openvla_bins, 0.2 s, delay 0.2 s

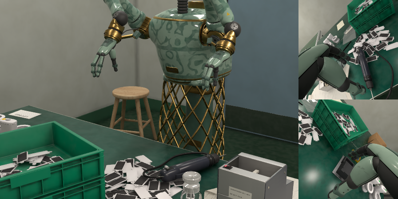R -152 -99 1551, 1 96 29, -62 23 -75, 81, tips 13 -10 103, 18 89 104, 3 90 105. L 199 -48 1429, -9 96 28, 53 -19 82, 64, tips 13 0 105, 18 -76 106, 4 -77 105. Camera 617, -1 -96 -29

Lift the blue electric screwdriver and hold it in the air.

128 128 128 128 128 128 255 128 128 128 128 128 128 128 128 128 124 144 124 127 102 142 163 128 126 128 128 129 128 128 129 128
